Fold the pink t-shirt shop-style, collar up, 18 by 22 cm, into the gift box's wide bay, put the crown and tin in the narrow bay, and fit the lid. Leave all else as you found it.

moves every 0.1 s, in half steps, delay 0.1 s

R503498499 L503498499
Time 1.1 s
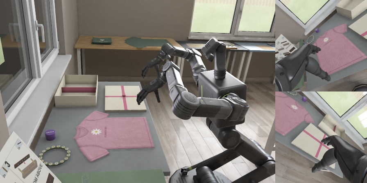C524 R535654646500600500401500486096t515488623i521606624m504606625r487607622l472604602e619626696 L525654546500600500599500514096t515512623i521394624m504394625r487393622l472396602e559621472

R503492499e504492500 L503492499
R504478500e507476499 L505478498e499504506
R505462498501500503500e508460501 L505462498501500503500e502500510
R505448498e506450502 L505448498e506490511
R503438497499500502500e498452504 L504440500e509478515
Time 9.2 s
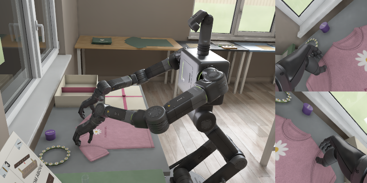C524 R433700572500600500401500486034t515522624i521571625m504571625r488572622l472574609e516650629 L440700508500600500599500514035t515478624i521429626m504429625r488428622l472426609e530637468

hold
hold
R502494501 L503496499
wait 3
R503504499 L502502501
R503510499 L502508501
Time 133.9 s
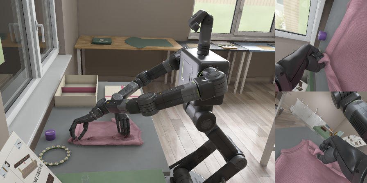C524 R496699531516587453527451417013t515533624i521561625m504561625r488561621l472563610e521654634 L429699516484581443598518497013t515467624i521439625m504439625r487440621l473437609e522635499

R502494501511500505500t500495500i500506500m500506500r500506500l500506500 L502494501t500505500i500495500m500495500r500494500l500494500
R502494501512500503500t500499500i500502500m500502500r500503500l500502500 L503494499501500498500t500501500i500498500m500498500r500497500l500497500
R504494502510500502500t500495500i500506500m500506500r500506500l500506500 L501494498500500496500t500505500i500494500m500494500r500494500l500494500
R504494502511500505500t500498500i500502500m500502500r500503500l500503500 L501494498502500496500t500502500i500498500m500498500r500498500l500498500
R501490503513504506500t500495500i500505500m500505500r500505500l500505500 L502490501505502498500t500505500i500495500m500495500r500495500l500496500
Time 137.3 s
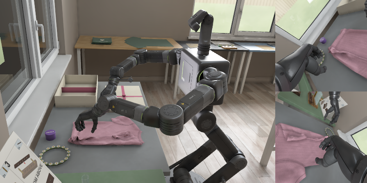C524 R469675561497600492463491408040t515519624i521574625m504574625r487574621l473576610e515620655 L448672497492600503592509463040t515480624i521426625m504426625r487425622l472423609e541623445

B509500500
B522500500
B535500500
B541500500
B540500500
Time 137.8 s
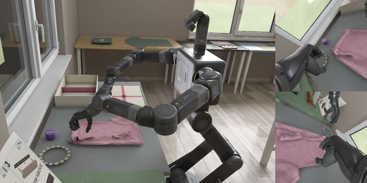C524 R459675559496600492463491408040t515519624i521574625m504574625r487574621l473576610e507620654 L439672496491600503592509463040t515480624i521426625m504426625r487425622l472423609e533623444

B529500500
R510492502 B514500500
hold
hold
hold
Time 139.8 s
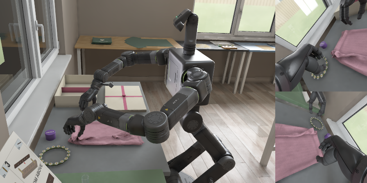C524 R437682558496600494439493421026t515527624i521568625m504568625r487567621l473570610e493623648 L433680497484598511583519448025t515473624i521433626m504432625r487433622l472432609e526628438

R454528500500528500500t500504500i500495500r500496500l500495500 L525532513507518509500t500496500i500504500m500505500
R457528499502528501500t500504500m500495500r500496500l500494499 L523532512507518509500t500495499i500503500m500501500r500504500l500504500
R461528500502528501500i500496500r500496500 L520532513507518509500t500500501m500502500l500502500
R465530500502528501500t500503499i500498500m500499500r500495500l500495500 L519532512507518509500t500497500i500505500m500505500r500505500l500504500
R474528500502528501500t501512496i500494498m500498499e493514471 L514528513507518509500m500505500
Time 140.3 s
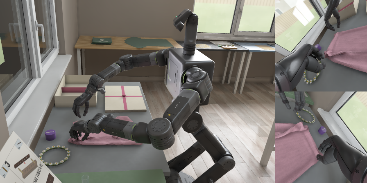C524 R426689558495600496422494438015t515532624i521562625m504561625r487561621l473563609e491628640 L439688501479596520572529437016t515469624i521438625m504437625r487439622l472437609e531634437

R483528499500526500500t500503500i500496500m500496500 L509526508505518509500t500495500i500504500m500505500l500503500
R491528500500516500500 L505524509t500494498i500503499m500501499
R496530500t499497502i500498501r500499500l500499500 L504526506t500499500i500501500m500502500
R497532501t500501500i500499500 L501526507t500499500i500501500m500501500
R499534502t501507498i500496499m500498499 L501526507t500496499i500503499m500502500r500501500l501501500
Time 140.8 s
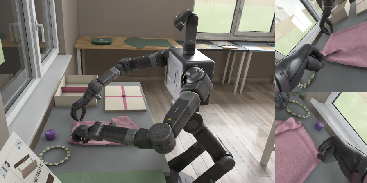C524 R422697558496600497414495450006t515536624i521557625m504557625r488557621l473560609e490632635 L440695502477594524564534431006t515463624i521443625m504442625r487442622l472440609e533641439

R500532500t500499500i500499500m499500500 L501522507t500501500i500501500m499500500
R500526500t500502500i500498500m500499500r500495500l500496500 L500518504t500496499i500503499m500501499
R500520500t499497502i500501501r500499500l500499500 L499514506t500501501i500499501m500501500
R499514502t500501500i500499500r500496500l500495500 L500510509i500499500
Rt501505499i500496499m500498500r500496500l500495500 L498502510t500496499i500502499m500502500
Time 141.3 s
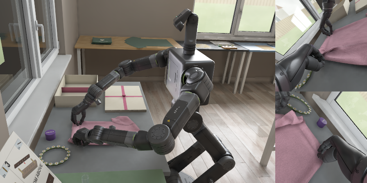C524 R422704558495600497414494449003t515538624i521556625m504556625r487555621l472557610e491636633 L440701504477594524565534431002t515461624i521445625m504444625r487443622l473441609e533644442

Rr500495500 L495498511t500501500i500499500m500500501e489496506
Rt500503499i500498499 L491496516e485496509
Rt499500500l500498500 L488496519i500498501m500499500e484498513
Rt500499500r500499500 L486496522t500501501e482502516
L483494523e479500519
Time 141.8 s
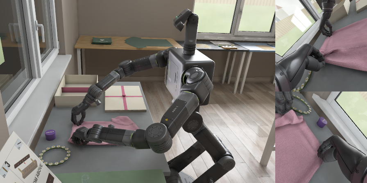C524 R422704558495600497414494449000t515541623i521553624m504554625r487550621l472552610e491636632 L438701507477594524564534431003t515462624i521444625m504444625r487443622l473441609e530644444

Rt500498501i500501501 L481494524e478500521
L481496524e477500523
L481498522e479502524
R504502502 L483496523e481502522
Rr500499500 L484496521e481502522
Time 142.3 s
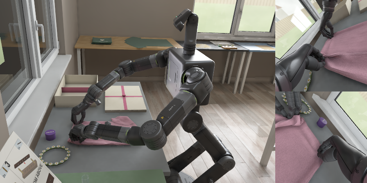C524 R422704558495600497414494449000t516540624i521554625m504554625r487549621l472551610e491636632 L432700514477594524565534431004t515462625i521444625m504444625r487443622l473441609e524644450

L484498521e481502522
L483500523e481502524
L483500523e481502524
L483498523e483502525
L484498521e483502525
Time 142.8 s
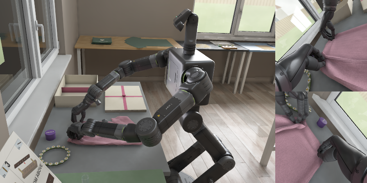C524 R422704558495600497414494449000t516540624i521554625m504554625r487549622l472551610e491636633 L428701519477594524565534431003t515462625i521444625m504444625r487443622l473441609e521645454

L483498523e482502527
L482500521e484502528
L485500520e484502526
L488500517e488502523
L491500516e489502519
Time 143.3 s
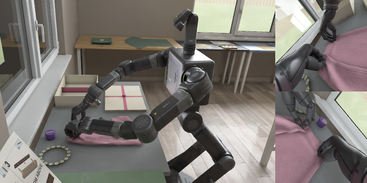C524 R422704558495600497414494449000t516540624i521554625m504554625r487548622l472551610e491636633 L424701524477594524565534431003t515462625i521444625m504444625r487443622l473441609e517645461

L493500512e490502518
L495498507e493502510
Le498500506
hold
hold
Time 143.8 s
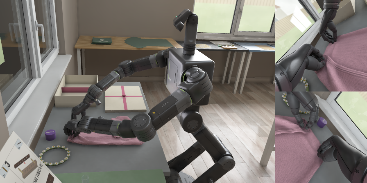C524 R422704558495600497414494449000t516540624i521554625m504554625r487548622l472551610e491636633 L422701526477594524565534431003t515462625i521444625m504444625r487443622l473441609e515645464

hold
L504502502494500493500
L505506504488500488500
L504506506483500484500
L504508506483500484500
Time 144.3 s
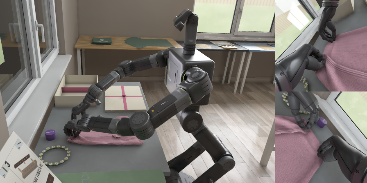C524 R422704558495600497414494449000t516540624i521554625m504554625r487548622l472551610e491636633 L423702526482596520566527430003t515462625i521444625m504444625r487443622l473441609e514643465

L503506503483500484500
L504506502483500484500
hold
L503502497495500496500
L503502493t500502500
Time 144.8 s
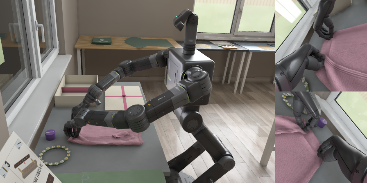C524 R422704558495600497414494449000t516540624i521554625m504554625r487548622l472551610e491636633 L424704526493599508568511428002t515461624i521444625m504444625r487443622l473441609e509638470

L504502491
L504500486t500503501
L503500484t500503501
L504500482m500501501
L504502482t500503501
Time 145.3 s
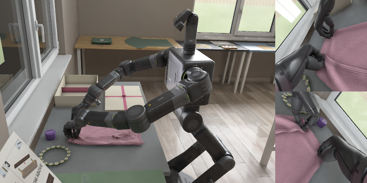C524 R422704558495600497414494449000t516540624i521554625m504554625r487548622l472551610e491636633 L424704524493599508568510428003t515461624i521444625m504444625r487443622l473441609e509638468

L502502481
L502502479
L503502477
L502502479m500500499
L504500482t498504500i501501500
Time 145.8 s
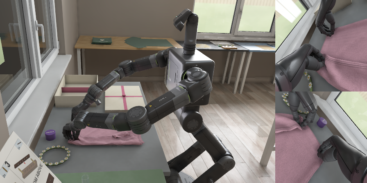C524 R422704558495600497414494449000t516540624i521554625m504554625r487548622l472551610e491636632 L424704520493599508568510428002t516461624i521444625m504445626r487443622l473441609e510638466

L503500484
L503500484
L503500488
L501500492t498503501i499500500
Lm500499500
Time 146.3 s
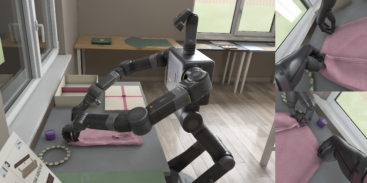C524 R422704558495600497414494449000t516540624i521554625m504554625r487548622l472551610e491636632 L424704517493599508568510428003t515463624i522445626m504444625r487443622l473441609e511638465

hold
hold
R502494501r500501500 L503490497i500499500e496490494
R502484501500496500500t499497500i500501500m500501500r500504500l500503500 L503480497t499504501r500499500l500499500
R502474501500494500500i500502500m500502500r500507500l500506500 L503470499i500498500
R503468499500492500500t500497500i500503500m500503500r500507500l500508500 L504466502t501500500m500499500
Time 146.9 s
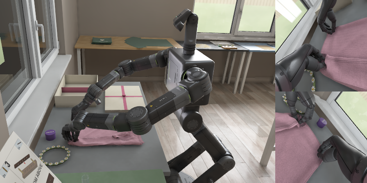C524 R422702558495600497415494448002t515538624i521555625m504555625r487552621l472553610e490635633 L424701516493599508568510428008t514466625i521444625m504444625r487443622l473441609e511636463

R504470500500492500500r500506500l501505500 L504462502
R504474502502492501500t500497500i500503500m500503500r500505500l500505500 L506466501500502500500t501499499i500498500m500498500r500498500l500498500
R502480501502486501500 L512472503498506499500
R500484500500480500500t500497500i500503500m500503500r500503500l500504500e494480504 L517478505498510499500t500501500i500498500m500497500r500497500l500497500
R501488503500474500500 L527480508498510499500t500502500i500498500
